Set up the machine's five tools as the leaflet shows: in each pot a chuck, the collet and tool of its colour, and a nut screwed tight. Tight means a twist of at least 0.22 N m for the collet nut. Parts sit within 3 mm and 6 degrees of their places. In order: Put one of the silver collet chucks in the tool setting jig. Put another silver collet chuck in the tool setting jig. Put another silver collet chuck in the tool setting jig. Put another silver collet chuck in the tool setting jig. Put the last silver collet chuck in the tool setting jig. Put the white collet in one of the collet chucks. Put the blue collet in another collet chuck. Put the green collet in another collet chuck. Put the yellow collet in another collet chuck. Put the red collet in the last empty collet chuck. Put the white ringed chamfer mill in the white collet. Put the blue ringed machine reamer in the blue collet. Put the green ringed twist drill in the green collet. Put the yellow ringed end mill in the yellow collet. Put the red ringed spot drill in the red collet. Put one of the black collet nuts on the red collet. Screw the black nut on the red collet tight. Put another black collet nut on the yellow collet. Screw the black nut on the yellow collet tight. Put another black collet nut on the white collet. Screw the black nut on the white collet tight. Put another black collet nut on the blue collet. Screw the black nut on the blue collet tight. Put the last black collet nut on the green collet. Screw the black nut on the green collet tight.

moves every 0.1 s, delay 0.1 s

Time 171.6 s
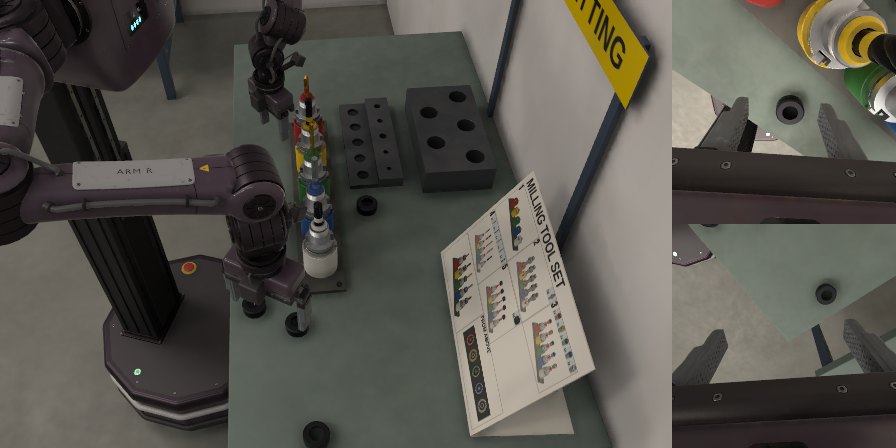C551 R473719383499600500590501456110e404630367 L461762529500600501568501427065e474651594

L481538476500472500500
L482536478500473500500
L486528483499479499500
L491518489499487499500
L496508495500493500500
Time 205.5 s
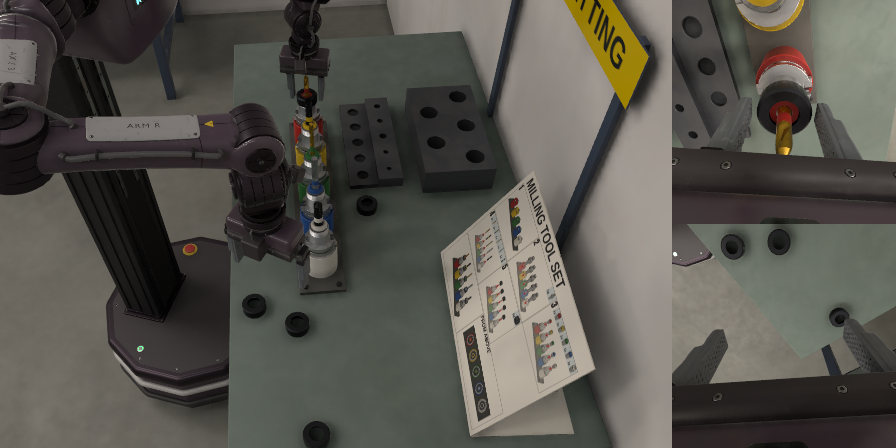C551 R471719402499600500590501456110e403630385 L480757557500600500400500495059e470644618

L499500501500448500500e499504500
L499499501500448500500
L500499500500448499500
L499500500500448500500
L499500500500447500500
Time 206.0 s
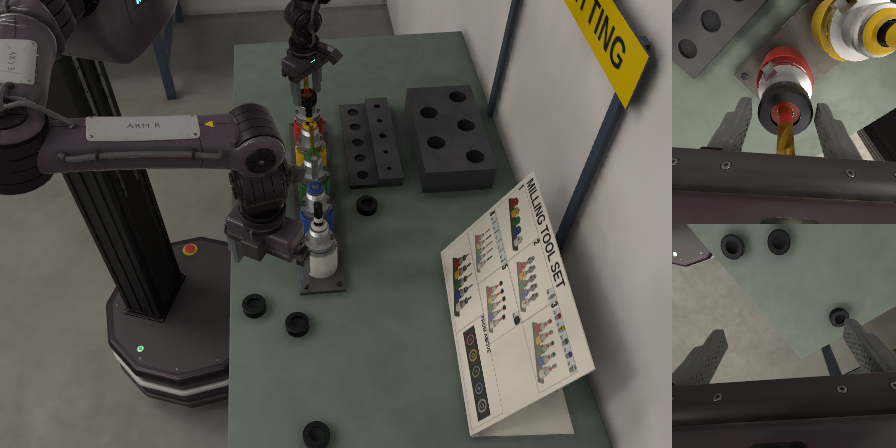C551 R471719402499600500590501456110e403630385 L480756557500600500451500413059e468647619

L499499501500447500500e499503500
L499499501500448500500
L499499500500448499500
L499500500500448499500
L499500500500448500500
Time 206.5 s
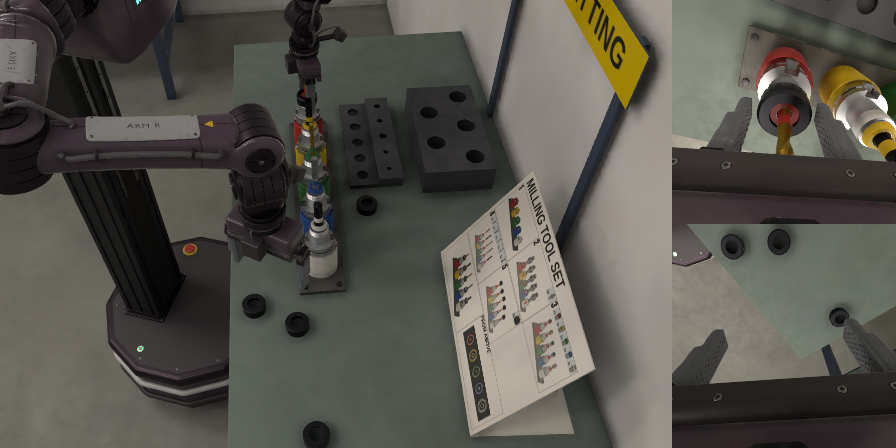C551 R471719402499600500590501456110e403630385 L480756557501600500547500412059e466650620

L499500501500447500500e500503500
L499499501499447500500
L499499500499448500500
L498500501500448500500
L499500501500448500500
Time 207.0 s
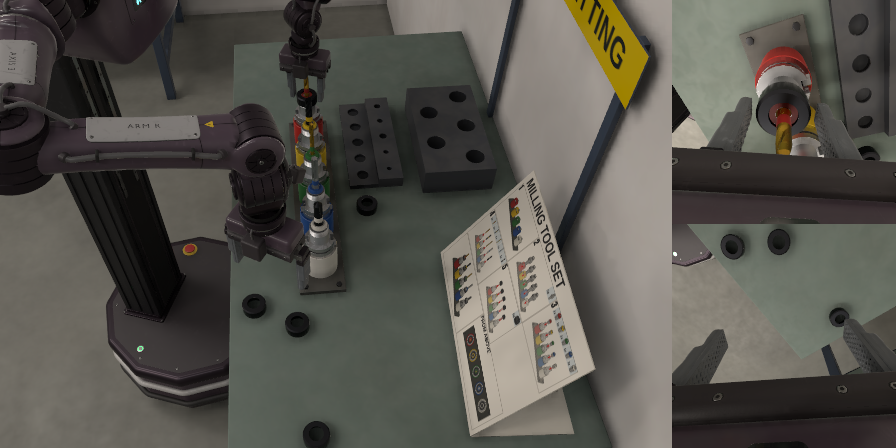C551 R471719402499600500590501456110e403630385 L480756557500600500600500492059e464652621

L500499501500448500500e499503500
L500499500500447500500
L499500500500447500500
L499500500500448500500
L499500501500448500500e500502500
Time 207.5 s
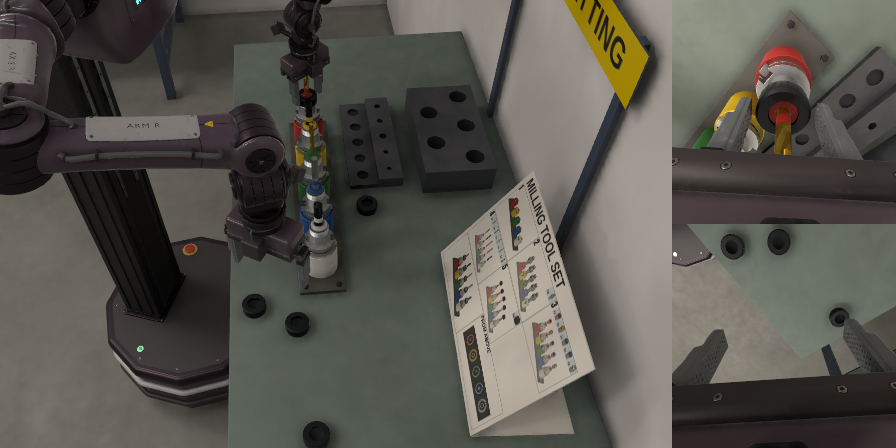C551 R471719402499600500590501456110e403630385 L480756557500600500560500580059e462655622

L499500501500448500480
L499499500500447500500
L498499500499451500500
L499499501499470499500
L499500501500490500500
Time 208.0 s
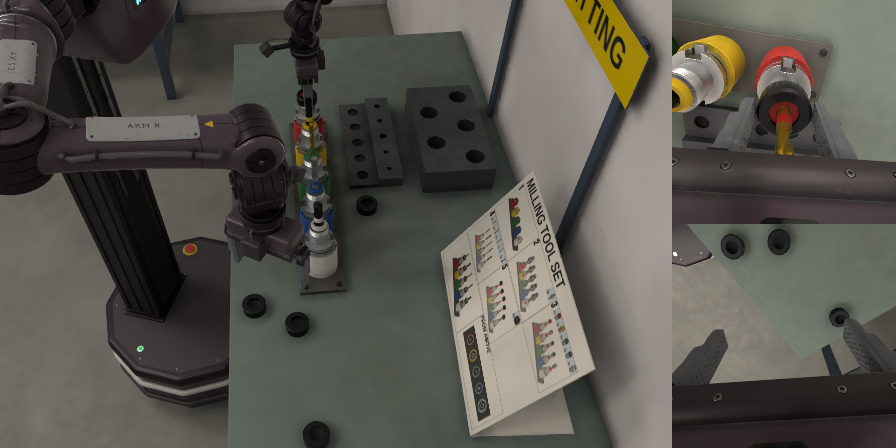C551 R471719402499600500590501456110e403630385 L480756557500600500471500596050e461656622

hold
hold
hold
hold
L499500501500522500500
L499500501500544500500e505495498
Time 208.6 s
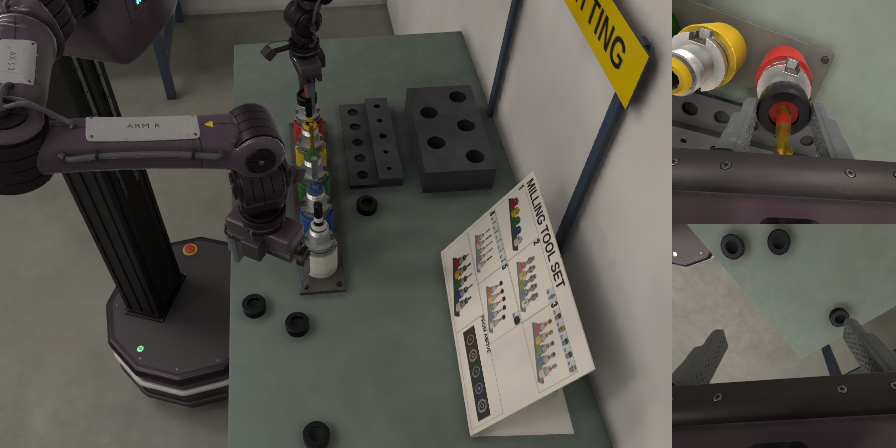C551 R471719402499600500590501456110e403630385 L480756557500600500472500596049e461656622

L499500501500552500500
L499500501500552500500
L499500501500552500500
L499500501500552500500
L499500501500552500500e505496497
